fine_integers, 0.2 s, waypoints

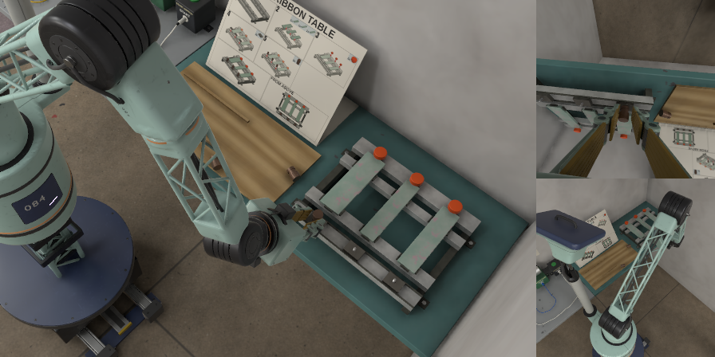R 718 373 93, 6 71 -71, -100 7 -2, 30. Base. Camera 1019 -207 1349, -31 41 -86, 75 66 5
71789,37324,9262,-16844,18039,6839,2999,0,0,0

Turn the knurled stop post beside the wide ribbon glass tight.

72342,37630,9762,-19061,16684,6363,4374,-57,-2,5
